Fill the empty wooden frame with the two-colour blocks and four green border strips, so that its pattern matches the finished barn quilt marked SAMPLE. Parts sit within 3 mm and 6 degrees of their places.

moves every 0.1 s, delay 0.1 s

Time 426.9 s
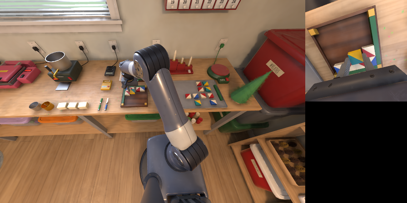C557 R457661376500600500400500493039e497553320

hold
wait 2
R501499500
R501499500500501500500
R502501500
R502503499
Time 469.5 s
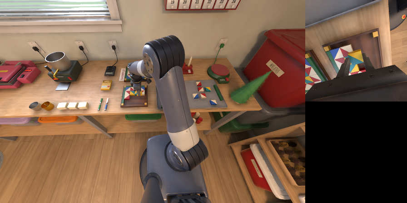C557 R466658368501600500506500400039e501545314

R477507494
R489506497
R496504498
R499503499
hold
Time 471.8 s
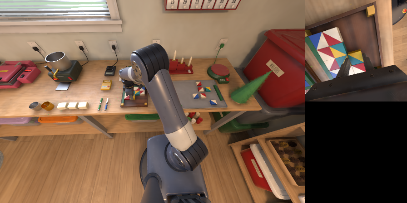C557 R457666366500600500506500400039e496550316

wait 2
R499499501500501501500
R498499501
R499499501
R500499500501500500510
R501499499501500500509
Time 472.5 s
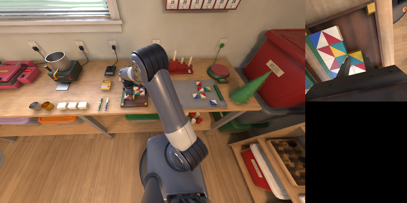C557 R456666367499600500505500400040e496550316

hold
hold
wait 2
R503493500
R508486501
R522482502
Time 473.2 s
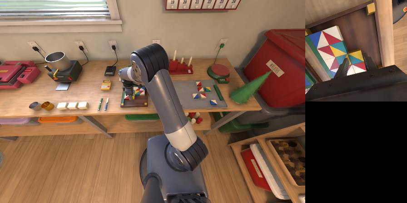C557 R457664367499600500505501400048e497549315

R538484504
R552489506
R561494508
R565497508
R565499508500501499500
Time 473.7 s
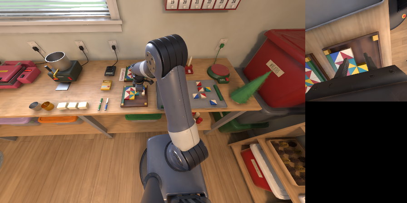C557 R482658370499600500505500400048e512541314

R564499508
R565499508
R565500508
R565500508500501499500
R565499508
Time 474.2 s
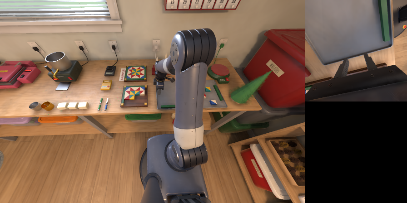C557 R517658376499600500504500400048e529539316

R564499508
R564500508
R563500508500501499500
R564499508
R564499508
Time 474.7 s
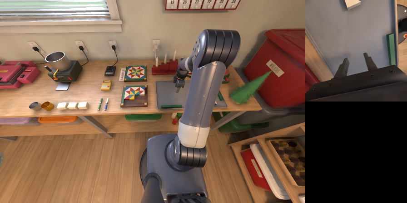C557 R551658381499600500502500400048e545542319

R564500508
R564500508500501499500
R564499508
R563499508
R561501507
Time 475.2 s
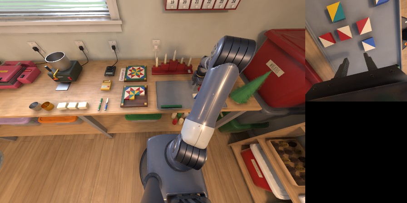C557 R586658386499600500501500400048e562550324

R559503507501501499500
R548506506
R536509504
R521509502
R510508501
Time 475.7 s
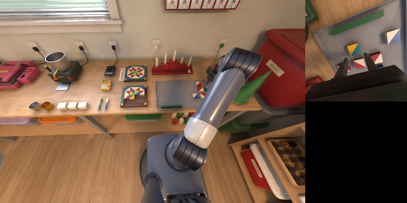C557 R612662389499600500500500400048e574560327

R503505500
R501503499
R500501499500500500500
hold
hold
